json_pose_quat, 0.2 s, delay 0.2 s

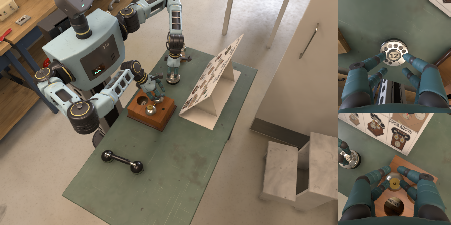R 361 96 988, 36 32 -88, 65 -76 0, 12, tips 19 -15 130, 19 13 129, -19 18 131, -19 -19 131. L 292 278 930, -10 -8 -99, 58 -81 1, 34, tips 18 25 131, 19 -25 131, -19 -25 131, -19 25 131. Base. Camera 877 -399 1953, -36 39 -85, 78 62 -5
{"right": {"position": [0.361, 0.096, 0.988], "rotation": [0.088, -0.908, -0.337, -0.232], "gripper": 0.012, "thumb": [0.019, -0.015, 0.130], "index": [0.019, 0.013, 0.129], "middle": [-0.019, 0.018, 0.131], "ring": [-0.019, -0.019, 0.131]}, "left": {"position": [0.292, 0.278, 0.930], "rotation": [0.022, 0.951, 0.304, -0.057], "gripper": 0.034, "thumb": [0.018, 0.025, 0.131], "index": [0.019, -0.025, 0.131], "middle": [-0.019, -0.025, 0.131], "ring": [-0.019, 0.025, 0.131]}, "base": [0.000, 0.000, 0.000]}

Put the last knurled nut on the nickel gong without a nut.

{"right": {"position": [0.361, 0.096, 0.987], "gripper": 0.000, "thumb": [0.019, -0.013, 0.129], "index": [0.019, 0.009, 0.128], "middle": [-0.019, 0.009, 0.127], "ring": [-0.019, -0.009, 0.127]}, "left": {"middle": [-0.019, -0.024, 0.131]}}
